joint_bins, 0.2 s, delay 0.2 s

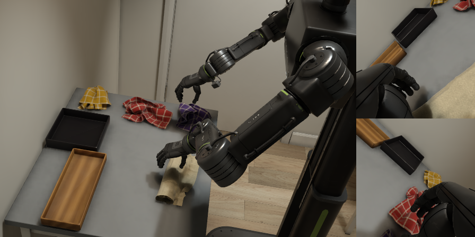R joints 5 52 -47 122 4 -63 64, 390 -204 152, 0 0 -100, 100 0 0, 36, tips 12 15 104, 18 64 105, 3 64 105, -11 64 102, -23 66 92. L joints 43 26 -103 95 0 -66 99, 399 39 61, 0 -1 -100, -100 7 0, 49, tips 12 -9 104, 18 -70 105, 3 -70 105, -11 -71 102, -23 -72 92. Torso joints 909. Base. Camera 336 1093 1111, 5 -78 -63, -98 -15 11

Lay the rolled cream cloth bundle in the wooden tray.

131 131 130 136 133 121 127 115 128 128 128 128 128 128 128 128 128 128 128 128 128 128 128 132 131 129 139 132 121 125 156 128 128 128 128 128 128 128 128 128 128 128 128 128 128 128 117 128 128 128
